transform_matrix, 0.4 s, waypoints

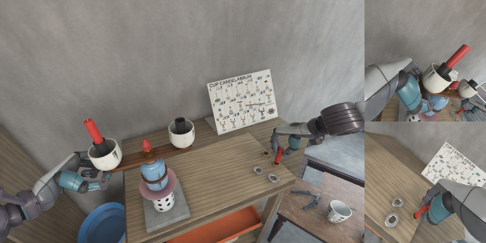R 559 -435 105, 0 0 -100, 99 -13 0, 10, tips 21 42 153, 34 74 155, 9 72 154. L 752 164 291, -28 -89 -37, -95 30 0, 19, tips 24 -30 133, 25 -84 135, 9 -55 78. Camera 374 142 652, 69 -41 -59, -57 -82 -10
right matrix: 0.126 0.992 -0.001 0.559 0.992 -0.126 -0.002 -0.435 -0.002 0.000 -1.000 0.105; gripper: 0.010; thumb: 0.021 0.042 0.153; index: 0.034 0.074 0.155; middle: 0.009 0.072 0.154
left matrix: -0.111 -0.955 -0.276 0.752 -0.353 0.298 -0.887 0.164 0.929 -0.001 -0.370 0.291; gripper: 0.019; thumb: 0.024 -0.030 0.133; index: 0.025 -0.084 0.135; middle: 0.009 -0.055 0.078

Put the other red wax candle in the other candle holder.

right matrix: 0.127 0.992 -0.001 0.560 0.992 -0.127 -0.001 -0.435 -0.001 -0.001 -1.000 0.109; gripper: 0.000; thumb: 0.023 0.052 0.150; index: 0.033 0.067 0.153; middle: 0.009 0.069 0.152
left matrix: -0.111 -0.955 -0.276 0.753 -0.353 0.298 -0.887 0.164 0.929 -0.001 -0.370 0.290; gripper: 0.005; thumb: 0.025 -0.039 0.130; index: 0.028 -0.073 0.131
